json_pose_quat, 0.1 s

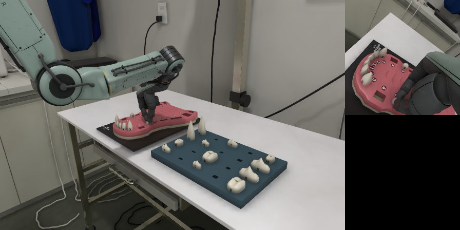R 537 163 830, 0 0 -100, -8 100 0, 0, tips 21 49 147, 22 66 149, 8 53 78, -14 51 69. Camera 138 -660 1209, 48 79 -38, 85 -53 -3
{"arm": {"position": [0.537, 0.163, 0.830], "rotation": [0.001, 0.038, -0.999, 0.000], "gripper": 0.000, "thumb": [0.021, 0.049, 0.147], "index": [0.022, 0.066, 0.149], "middle": [0.008, 0.053, 0.078], "ring": [-0.014, 0.051, 0.069]}}

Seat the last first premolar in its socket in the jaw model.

{"arm": {"position": [0.537, 0.163, 0.824], "rotation": [0.000, 0.038, -0.999, 0.000], "thumb": [0.020, 0.048, 0.147], "ring": [-0.014, 0.051, 0.070]}}
